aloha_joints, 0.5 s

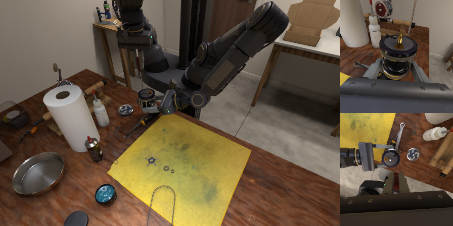R joints -33 35 18 75 -22 87 -152, 407 63 241, -1 2 -100, 44 -90 -2, 11. L joints 42 34 27 125 65 41 27, 412 99 72, 30 -89 -34, -95 -32 -1, 69. Torso joints 529. Base. Camera 863 514 594, -60 -41 -69, -56 83 0
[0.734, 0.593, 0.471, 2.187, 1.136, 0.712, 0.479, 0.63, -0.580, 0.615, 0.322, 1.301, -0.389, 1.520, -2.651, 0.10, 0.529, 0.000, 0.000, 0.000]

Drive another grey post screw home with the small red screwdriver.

[0.737, 0.593, 0.472, 2.186, 1.138, 0.720, 0.479, 0.54, -0.734, 0.588, 0.059, 1.316, -0.256, 1.478, -1.554, 0.00, 0.529, 0.000, 0.000, 0.000]
